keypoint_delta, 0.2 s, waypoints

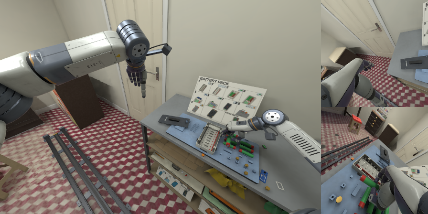R 378 492 380, -4 100 0, -86 -4 52, 5, tips 18 33 106, 18 61 108, 6 45 62, -10 42 56, -22 42 51. L -83 218 446, 0 100 0, 23 0 -97, 96, tips 15 12 123, 21 -106 124, 4 -106 125, -13 -107 122, -28 -104 102. Base. Camera 560, 0 58 81, 100 0 0

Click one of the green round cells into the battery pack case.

R479501499482499506486497490t501511495i502489494m500500500r500500500l500500500 L500500500
